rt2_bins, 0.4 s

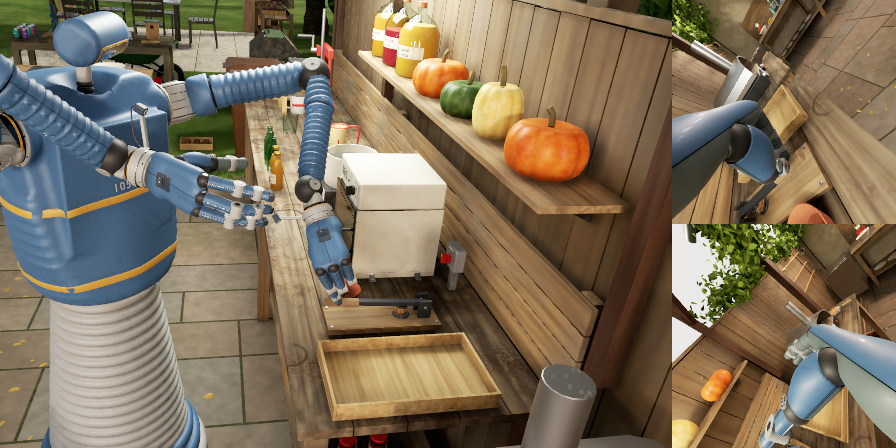R 628 -15 519, 49 86 -15, 85 -51 -10, 154, tips 26 -17 196, 37 167 199, 7 168 200, -22 168 194. L 693 281 101, 27 24 -93, -70 71 -2, 0, tips 22 -67 196, 30 -89 200, 11 -70 111, -18 -66 98. Camera 1445 -927 1018, -48 76 -44, 82 57 7

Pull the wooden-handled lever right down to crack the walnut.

0 128 128 128 128 128 128 0 128 128 128 128 128 128 128 128 128 128 128 128 128 128 107 128 128 128 255 128 128 128 128 128 128 128 128 129 128 129 129
